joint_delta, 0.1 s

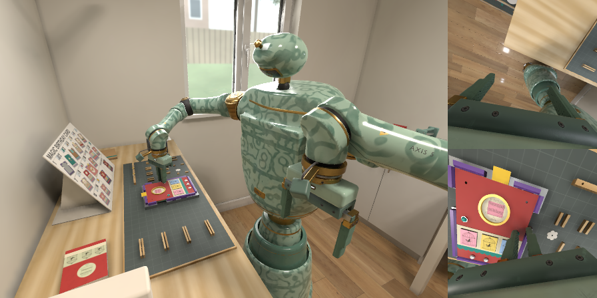R joints 76 74 -84 115 -130 92 -4, 410 -361 48, 0 1 -100, 33 -94 -1, 17. L joints 106 79 -77 135 153 -130 105, 335 320 249, -1 0 -100, -1 -100 0, 110. Torso joints 288. Base. Camera 661 496 555, -52 -76 -39, -83 56 1

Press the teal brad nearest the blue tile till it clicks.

R509518506511500514501499 L502501501501503499501500 B500500500
